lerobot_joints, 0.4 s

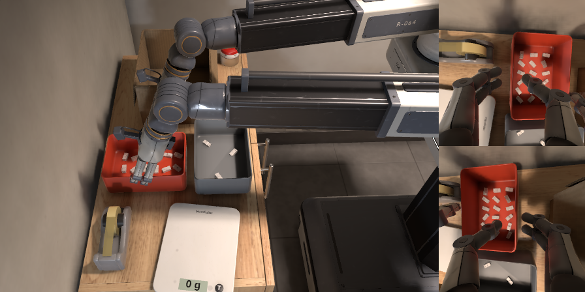R joints -9 90 231 6 -66 96, 788 -33 115, 38 15 -91, 5 -99 -14, 32, tips 0 -25 146, 12 24 147, -12 24 147. L joints -4 90 253 2 -67 93, 819 109 113, 39 -6 -92, -2 -100 6, 33, tips 0 26 146, 12 -24 147, -12 -24 147. Torso joints 631. Camera 654 653 849, -2 -63 -77, -100 3 0
{"right_j1.pos": -8.9, "right_j2.pos": 89.8, "right_j3.pos": 230.7, "right_j4.pos": 5.6, "right_j5.pos": -66.0, "right_j6.pos": 96.1, "right_grip.pos": 26, "right_thumb_x.pos": 0.0, "right_thumb_y.pos": -25.3, "right_thumb_z.pos": 145.7, "right_index_x.pos": 11.5, "right_index_y.pos": 24.1, "right_index_z.pos": 146.7, "right_middle_x.pos": -11.5, "right_middle_y.pos": 24.1, "right_middle_z.pos": 146.7, "left_j1.pos": -3.9, "left_j2.pos": 89.8, "left_j3.pos": 253.2, "left_j4.pos": 2.4, "left_j5.pos": -66.5, "left_j6.pos": 92.9, "left_grip.pos": 26, "left_thumb_x.pos": 0.0, "left_thumb_y.pos": 25.6, "left_thumb_z.pos": 145.9, "left_index_x.pos": 11.5, "left_index_y.pos": -24.4, "left_index_z.pos": 146.6, "left_middle_x.pos": -11.5, "left_middle_y.pos": -24.4, "left_middle_z.pos": 146.6, "t1.pos": 630.9}

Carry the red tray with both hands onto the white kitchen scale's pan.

{"right_j1.pos": -9.0, "right_j2.pos": 88.4, "right_j3.pos": 230.2, "right_j4.pos": 5.7, "right_j5.pos": -64.6, "right_j6.pos": 96.1, "right_grip.pos": 17, "right_thumb_x.pos": 0.0, "right_thumb_y.pos": -19.3, "right_thumb_z.pos": 145.7, "right_index_x.pos": 11.5, "right_index_y.pos": 19.1, "right_index_z.pos": 146.7, "right_middle_x.pos": -11.5, "right_middle_y.pos": 19.1, "right_middle_z.pos": 146.7, "left_j1.pos": -4.2, "left_j2.pos": 88.6, "left_j3.pos": 251.9, "left_j4.pos": 2.2, "left_j5.pos": -65.3, "left_j6.pos": 93.2, "left_grip.pos": 18, "left_thumb_x.pos": 0.0, "left_thumb_y.pos": 19.6, "left_thumb_z.pos": 145.9, "left_index_x.pos": 11.5, "left_index_y.pos": -19.4, "left_index_z.pos": 146.6, "left_middle_x.pos": -11.5, "left_middle_y.pos": -19.4, "left_middle_z.pos": 146.6, "t1.pos": 630.9}
